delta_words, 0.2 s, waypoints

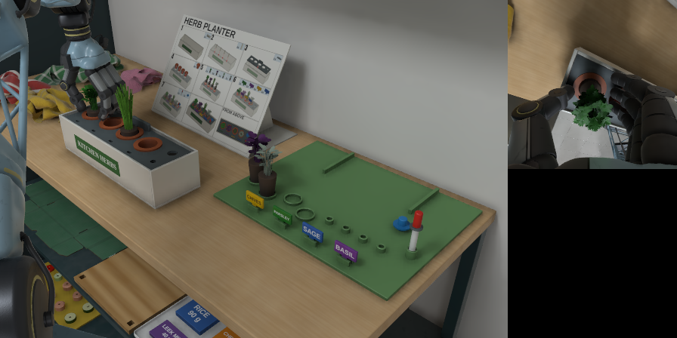R -409 542 1220, 5 100 -1, 93 -5 -38, 64, tips 0 -44 175, 30 40 177, 0 43 178, -30 43 178. Base. Camera 662, 0 51 86, 100 0 0

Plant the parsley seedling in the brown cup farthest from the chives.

R left 1 up 1 away 2 tipaway 0 open 16t500483502i500513502m500500500r500499500 B500500500
